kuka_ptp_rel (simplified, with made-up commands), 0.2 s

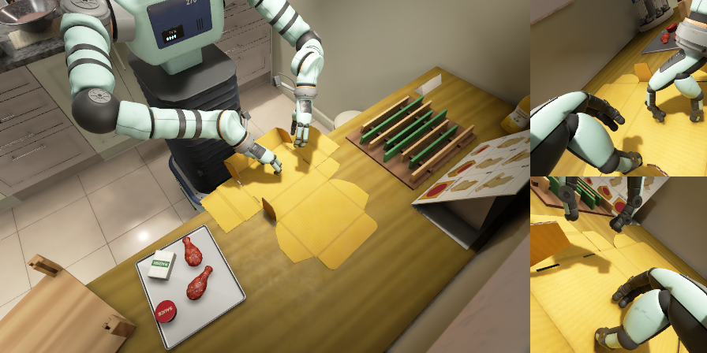R joints 88 40 -99 100 43 -48 112, 523 3 761, -3 24 -97, 95 31 4, 40, tips 13 13 104, 18 66 105, 4 65 105. L joints 42 37 -27 109 68 -81 49, 532 92 835, 0 -25 -97, -89 45 -11, 41, tips 12 -12 104, 18 -66 105, 3 -66 105. Torso joints 187. Base. Camera 940 -304 1445, -47 33 -82, 60 80 -3

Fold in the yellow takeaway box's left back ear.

R: PTP_REL {A1 0.04, A2 0.01, A3 -0.01, A4 -0.04, A5 0.06, A6 0.07, A7 -0.06}
R: GRIP(42.6)
R: SET_thumb({thumb_x -0.9, thumb_y 0.4, thumb_z 0.2})
R: SET_middle({middle_x -0.3, middle_y 1.3, middle_z -0.7})
L: PTP_REL {A1 -2.32, A2 2.74, A3 3.38, A4 -4.85, A5 4.21, A6 14.11, A7 -23.48}
L: GRIP(40.3)
